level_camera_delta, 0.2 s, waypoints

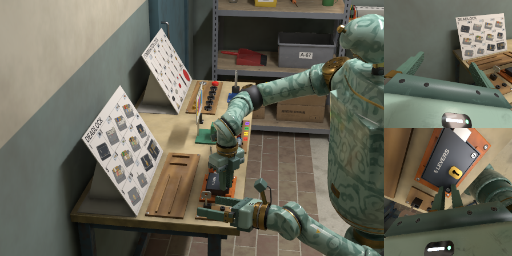R 104 926 1465, 0 100 1, 79 0 62, 16. L 45 787 1144, -91 7 41, 41 30 86, 110. Base. Camera 966, 0 44 90, 100 1 0

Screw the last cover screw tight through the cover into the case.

R500501500501393499500 L500500501 B500500500
